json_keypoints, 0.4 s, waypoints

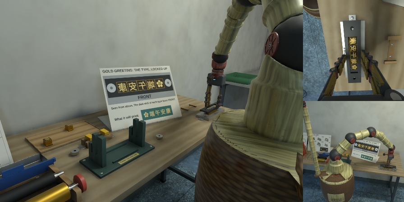R 311 -664 865, 0 0 -100, 98 -22 0, 47. Base. Camera 95 528 1229, 44 -85 -30, -88 -48 6
{"arm": {"points": [310.5, -663.4, 984.6, 277.8, -656.4, 864.6, 343.3, -670.8, 864.6]}, "base": [0.0, 0.0, 0.000]}

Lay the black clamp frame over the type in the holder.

{"arm": {"points": [312.2, -663.8, 978.8, 285.8, -657.9, 858.8, 338.7, -669.6, 858.8]}, "base": [0.1, -0.1, 0.000]}
